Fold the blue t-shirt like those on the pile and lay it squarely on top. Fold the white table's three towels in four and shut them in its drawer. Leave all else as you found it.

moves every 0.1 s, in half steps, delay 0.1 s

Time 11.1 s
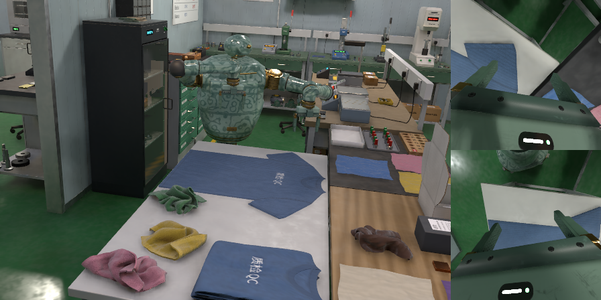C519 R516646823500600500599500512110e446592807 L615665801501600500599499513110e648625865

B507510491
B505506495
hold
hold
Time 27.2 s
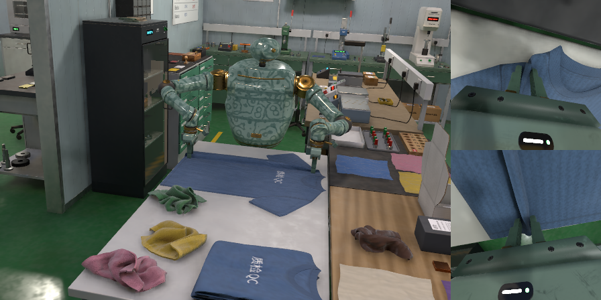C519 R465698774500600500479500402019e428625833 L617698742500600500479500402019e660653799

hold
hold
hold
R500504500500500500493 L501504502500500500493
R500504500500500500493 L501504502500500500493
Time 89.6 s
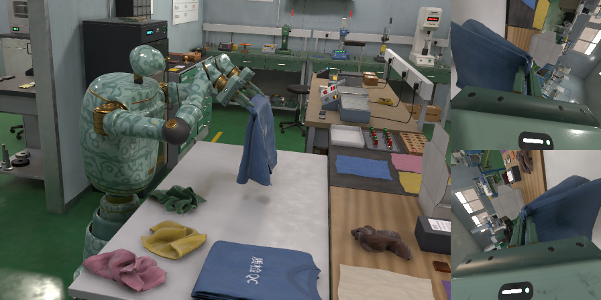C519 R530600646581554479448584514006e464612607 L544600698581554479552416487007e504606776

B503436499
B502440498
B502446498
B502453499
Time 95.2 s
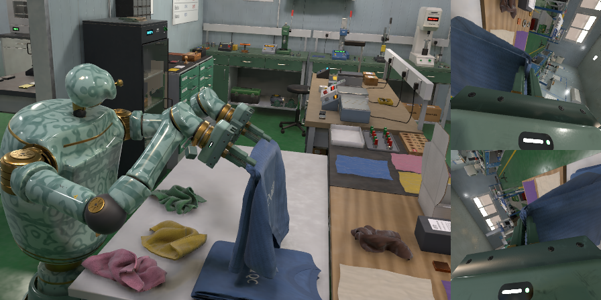C519 R525600503587543477458590511006e439620474 L539600555588542477541409490007e489612632

R549500472497496487500 L546500474497496487500
R550502476498498488500 L549502480497498487500
R553504482497498487500 L549504487497498487500
R554506486497498487500 L549506490497498487500
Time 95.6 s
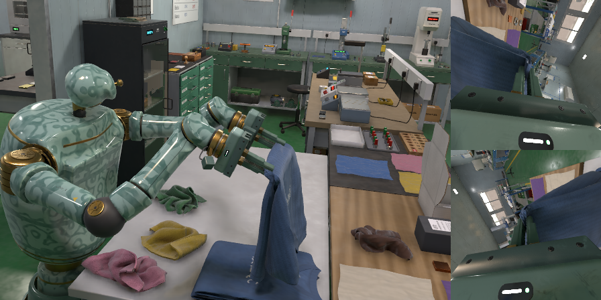C519 R535601498591536478465593508006e438622474 L549601550592534479533406492007e488613626

R552508487498498488500 L551506489498500488500
R553506489498498488500 L551506489498500488500
R553506489498500488500 L551506489498500488500
R555506488497500487500 L549508487497500490500
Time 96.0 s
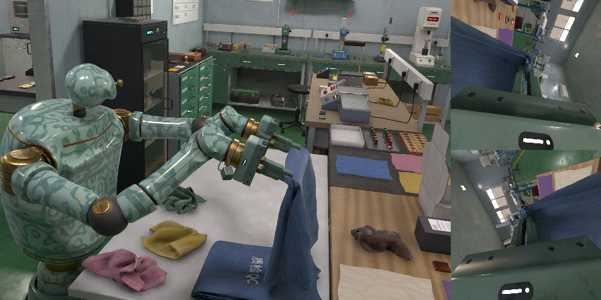C519 R547602495594528479473596506006e440623476 L560602547594527479526404494007e488614624

R555506488497500487500 L551506489497500490500
R553506489500498487500 L551506489497500487500
R553506489500498487500 L549506490497498487500
R553506489498500488500 L548506488497498490500
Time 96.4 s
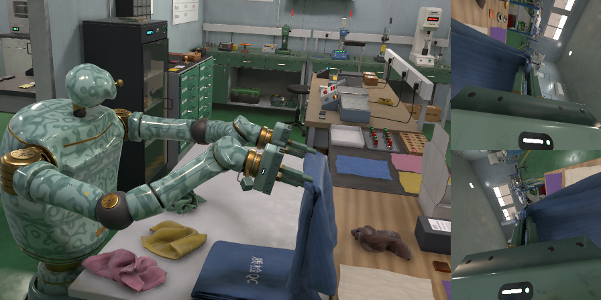C519 R559604492596520479480598504006e443622481 L571604544596519479519402495007e488614619

R548504488498500488500 L543504490498500491500
R540504492499500490500 L538502492498500491500
R532502494499500493500 L529502494498500491500
R521500498499500496500 L520500496
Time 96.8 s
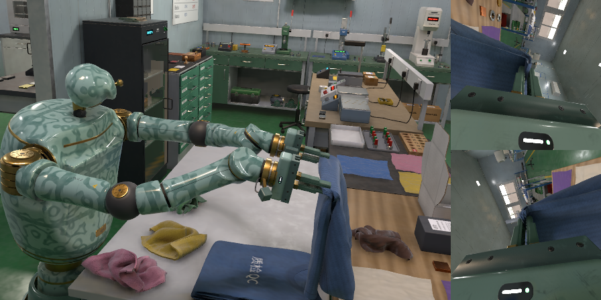C519 R569606489597514479487599503006e447619489 L580606542597514480513401497007e486614612

R510498499 L509498498
L500496500499500498500
hold
hold
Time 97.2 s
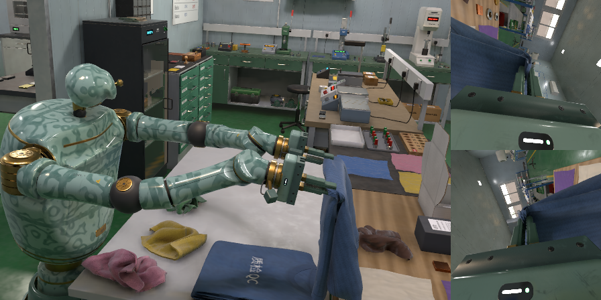C519 R571606489597512479488599503006e448617493 L582606542597512479512401497007e485614609

hold
hold
hold
hold
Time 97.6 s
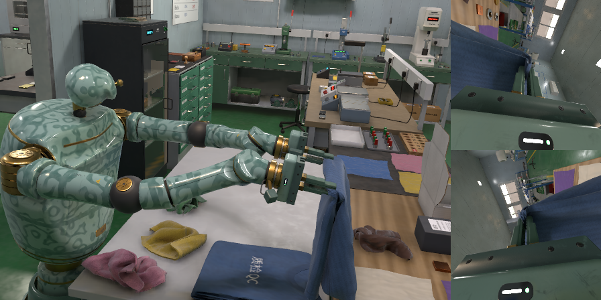C519 R571606489597513479488599503006e448617493 L582606542597512479512401497007e485614609

hold
hold
hold
hold
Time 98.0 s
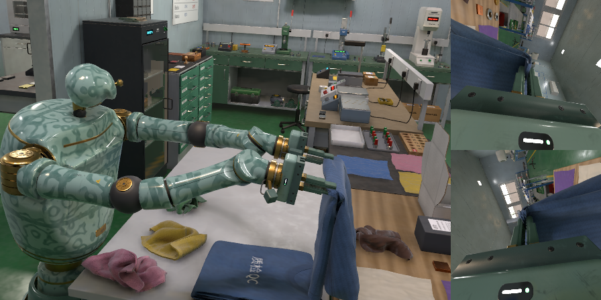C519 R571606489597513479488599503006e448617493 L582606542597512479512401497007e485614609

hold
hold
hold
hold
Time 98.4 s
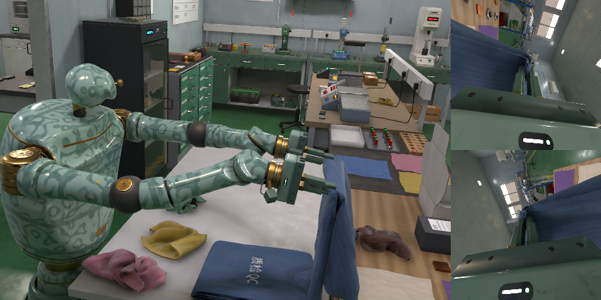C519 R571606489597513479488599503006e448617493 L582606542597512479512401497007e485614609

hold
hold
R497504500 L497504500
R496512501 L497512500
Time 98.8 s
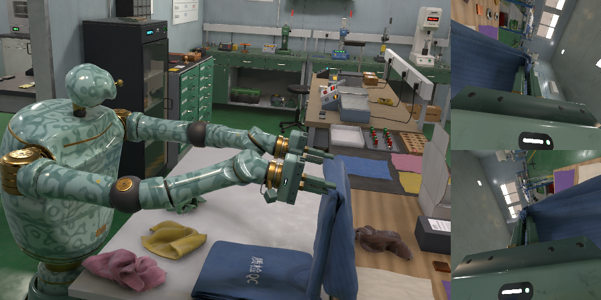C519 R571606489597512479488599503006e448617493 L582606542597512479512401497007e485614609

R496522501500500500500 L496522501500500500500
R496528501501500502500 L496528501501500502500e502508509
R493534501 L494536502500500503500
R490538501500500503500 L493538504500500503500
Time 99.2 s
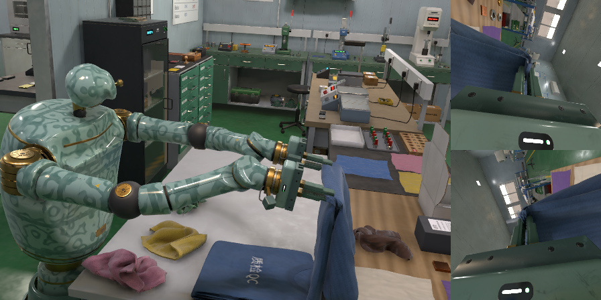C519 R571611489597513479487599503006e448620492 L582611542597513479513401497007e485616610

R483536501500500503500 L484536506500500503500
R475530505501500504500 L474528506500500503500
R465524506 L465524508501500504500
R461522507501500504500 L462522508
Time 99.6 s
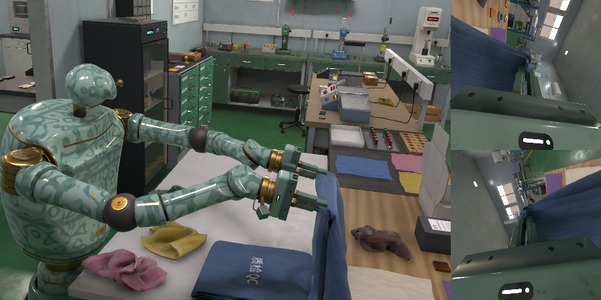C519 R567619490596516479484599504006e445626488 L578619543596516479516401497007e486620614

R461522507501500504500 L462522508501500504500
R462522508501500504500 L462522508501500504500
R464524507501500504500 L462522508501498504500
R464524507502500506500 L462526508502498506500
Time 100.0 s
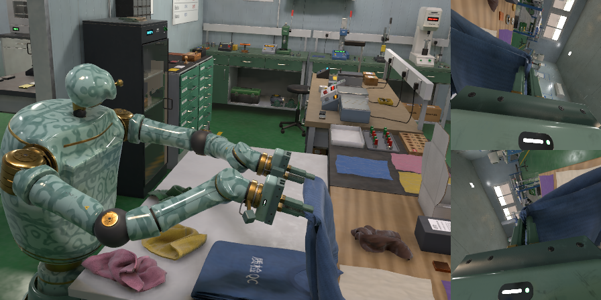C519 R559624492596520479481598504006e441634482 L570624544596519479519402496007e487625620

R463526505501500507500 L464526507501500507500
R464526507501500507500 L464526507501500507500
R465526506501500507500e482516479 L465526508502500506500e500514518
R464526507502500506500e480514480 L465526508502500506500e499512517
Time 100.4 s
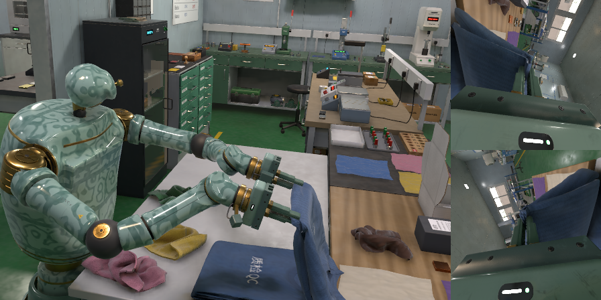C519 R552630493595525480476597505006e437639477 L563630546595525480524403495007e487629624

R464526507501500504500e480518483 L465526508500500506500e497516515
R465526508501500507500 L465526508500500506500
R467530507501500507500 L464530507502500506500
R465530506501500507500 L465530506502500506500
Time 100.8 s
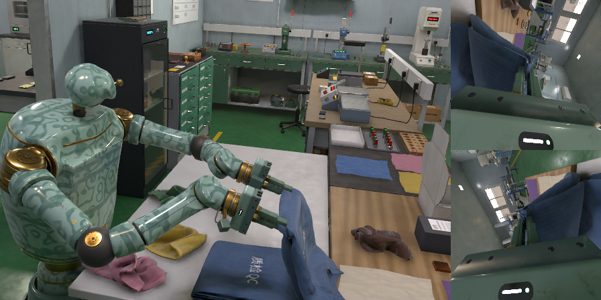C519 R544636495594529480471596506006e433642474 L556636547594529480528404494007e487633627

R465530506502500506500 L465530508501498507500
R467528507502500506500 L465528508501498507500
R467528507501500507500 L467530507501500507500
R465530506501500507500 L467528507502500506500
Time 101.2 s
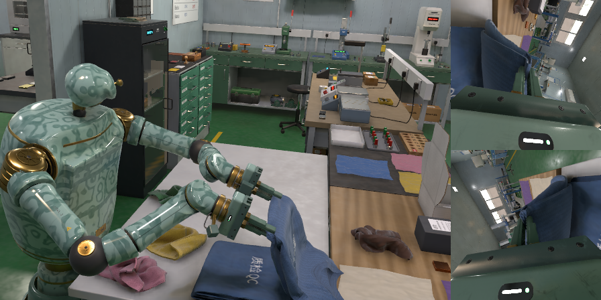C519 R538643496592534481467594507005e429647471 L549643549592534480533406493007e486637629

R465530506501500507500 L467528507502500506500
R467530507501500507500 L467528507501500507500
R471526506 L470528507501500507500
R475522505501500504500 L474524506e498510507
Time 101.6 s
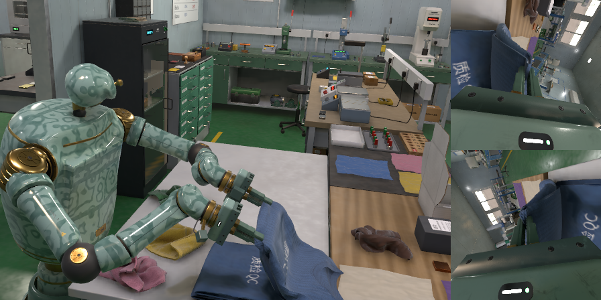C519 R531649498590538481463592508005e425651469 L542649550590538480537408492007e484642631

R480516504501500504500 L480518504501500504500
R486512502501500504500 L484510503
R491506502 L491504502
R496500501
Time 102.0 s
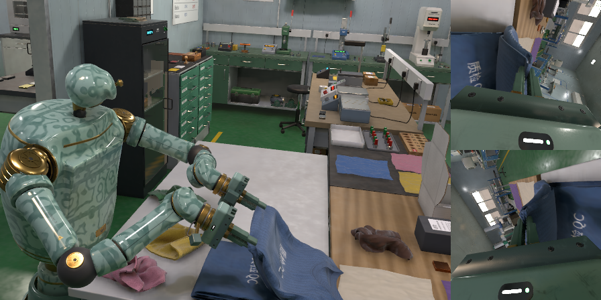C519 R527653498589540481460591508005e423653468 L538653551589540480539408492007e484644633

hold
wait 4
R494504502500500503500 L494504502500500503500
R488510502501500504500 L488508502501500504500
R481516503501502504500 L483516504502498506500
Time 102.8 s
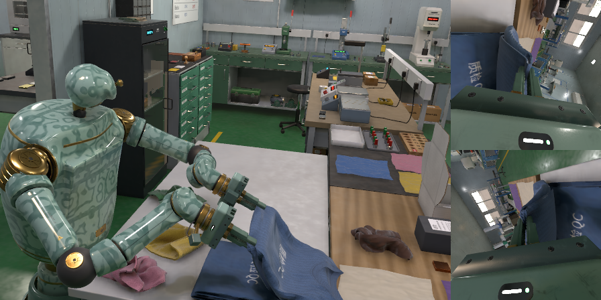C519 R526653499589542481459591509005e422653468 L538653551589541480540409492007e484644633

R477520504501502507500 L478522505501498507500
R473526505501500510500 L471526506502500509500
R471528506502500512500 L470528507503500510500
R468532506503500510500 L467532507503500510500
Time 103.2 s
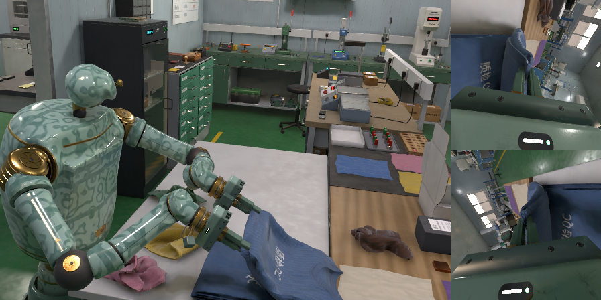C519 R523657499587546481455589509005e420655468 L534657552587545481544411491007e483647633

R468532506503500510500 L468532506502500512500
R467532504502500512500 L467532507502500512500
R467532507502500512500 L467530507502500512500
R467532507502500512500 L467532507502500512500
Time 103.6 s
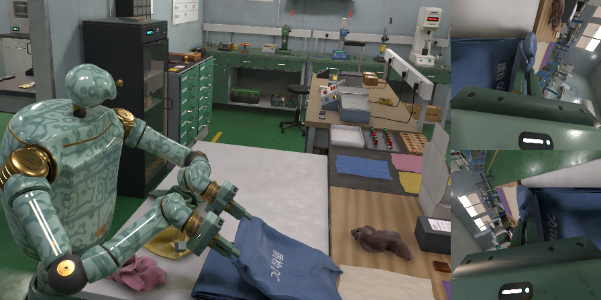C519 R516664501583552482449585511005e417658467 L527664553583552482551415489007e481651634

R467532507502500512500e485504492 L470530507503498510500
R468532506502500512500 L468532509503500510500
R468532506502500512500 L467532507502500512500
R468532506503500513500 L467532507502500514500
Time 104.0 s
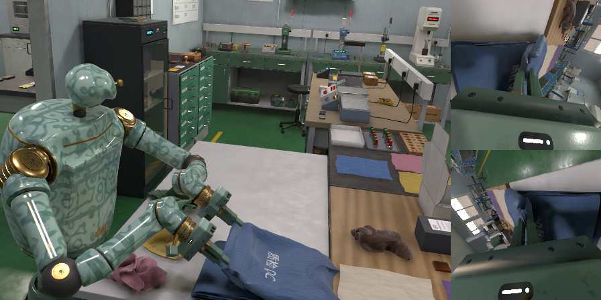C519 R509671502579559483443581512005e414659466 L521671555579559483557419488007e479655635

R468532506503500516500 L468532506503500516500e493512501
R468532506503500516500 L468532506504500515500e494510502
R467532507502500514500 L467532507503500513500
R470530507503500513500 L470528507503500513500
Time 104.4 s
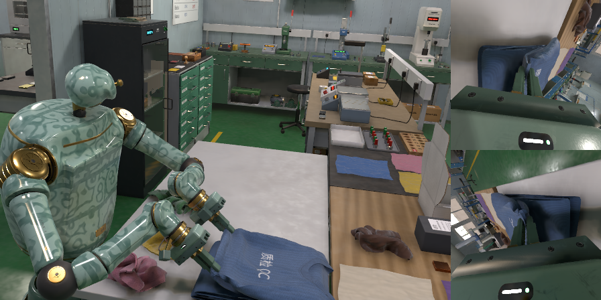C519 R503678503573567484435575514005e411661465 L514678556573567484565425486007e477658635

R475524505502500512500 L474526506502498512500
R481520503502500509500 L481518503502498509500
R486514502 L486514502501500507500
R491506502501500504500 L491506502
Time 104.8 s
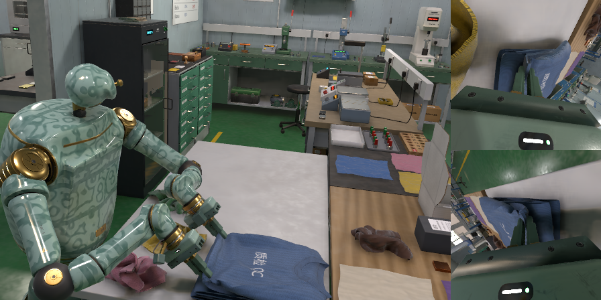C519 R498684504568572486429569515005e409662465 L509683557568572486570431485007e475661635

hold
hold
hold
hold
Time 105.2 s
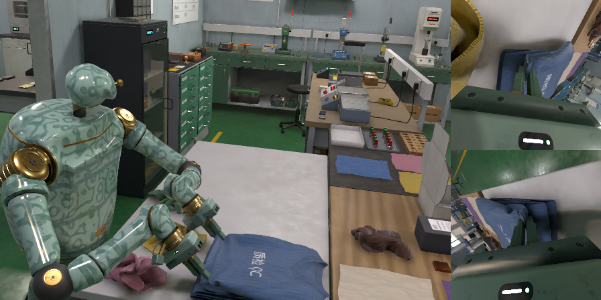C519 R497685505566574486428568515005e409662465 L508684557567573486571432485007e475661636

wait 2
R497500500500500500510 L498500501501500502505
R496502501500500500515 L497502503500500500513
R496502501 L496502501
R496502501500500500510 L496502501500500500510
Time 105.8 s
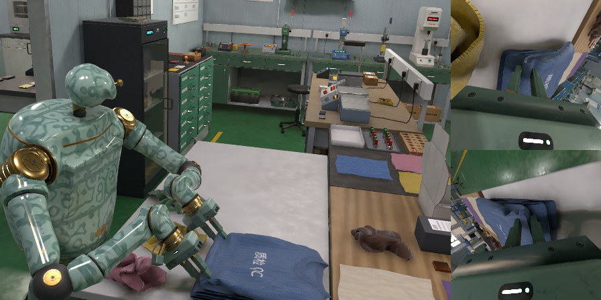C519 R497685505566573486428568515020e409663465 L508685558567573486572432485020e474661636

L496500501
R496500501 L496500501
R497500503
hold
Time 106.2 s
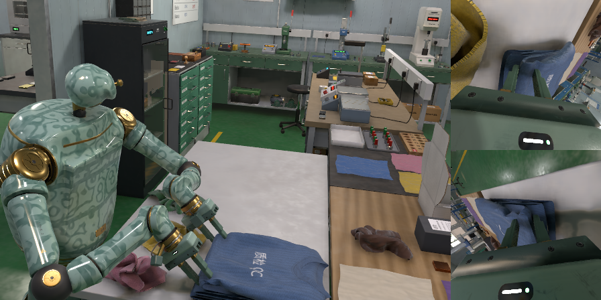C519 R496685505566573486428568515030e408663465 L507685558567573486572432485030e474662636

hold
hold
R491492502 L491492502
R481486503 L483486504501500502500
R470478505500500503500 L470478507501500504500
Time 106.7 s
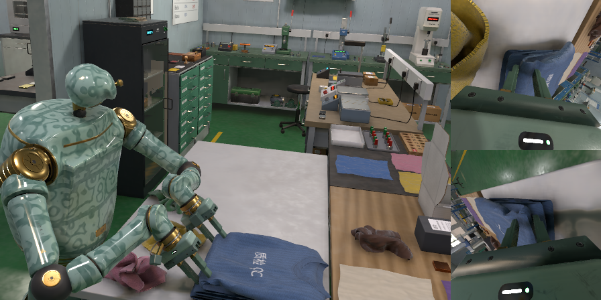C519 R495684505566573486428568515030e408663465 L506684558567573486572432485030e474662636

R461470507501500507503 L461470507501500507504
R458460509502500509500 L458460509502500509500
R462450508503500513505 L462452508502500512504e516478484
R473442505503500519500 L474444506504500517500e545432491
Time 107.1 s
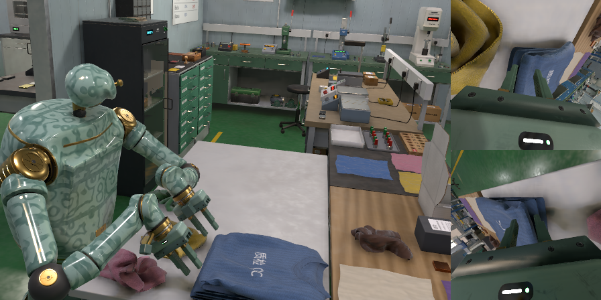C519 R487678507563577487425564516038e408661463 L498678560562577486575436484038e473663634

R487436500504500523503 L488438505505500522503e561392498
R505436496504500520500 L505436503505500522500e557384502
R517436496504500517500 L517438501505498519500e542394504
R528440492503500516500 L530440498503498516500e526420499
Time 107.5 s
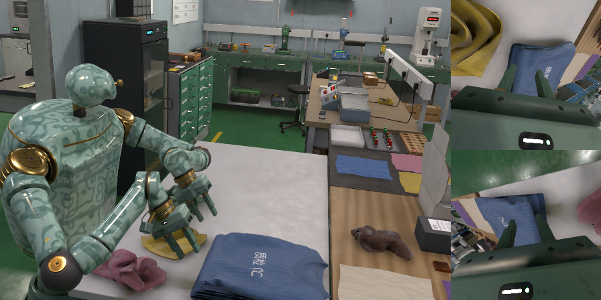C519 R486664506550586489416551518041e418649462 L498664560550586489584449482041e485640633

R536442490503500513503 L537442495502500514504
R539446491502500512500 L540446495502500512500
R539446491502500512500 L540446495502500512500
R539446491502500512500 L540446495502500512500e508448491
